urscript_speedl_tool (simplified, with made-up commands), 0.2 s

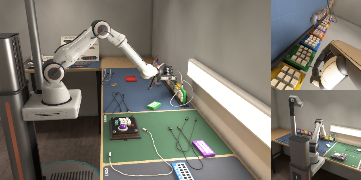R 303 533 1688, 96 27 10, -12 4 99, 0, tips 25 54 155, 26 76 157, 9 65 88, -14 62 79, -31 60 71. Base. Camera 659, 0 35 94, 100 -1 0

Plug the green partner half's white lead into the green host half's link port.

speedl(in_tool([0.000, 0.000, 0.000, 0.00, 0.00, 0.00]), a=5)
rq_move(254)
set_thumb([0.006, 0.030, -0.021])
set_index([0.008, -0.027, -0.021])
set_middle([0.000, 0.000, 0.000])
set_ring([0.000, 0.000, 0.000])
set_little([0.002, -0.005, 0.004])
set_base([0.000, 0.000, 0.00])
